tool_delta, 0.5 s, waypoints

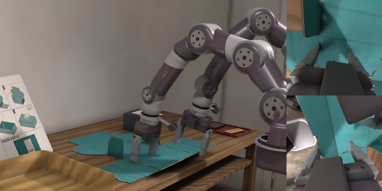R 187 449 1488, -16 98 12, -79 -20 58, 94. L 25 486 1473, -11 99 8, 60 0 80, 94. Base. Camera 503, 1 18 98, 100 -5 0

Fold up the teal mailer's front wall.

R501538483499500501482 L497500508499499501501
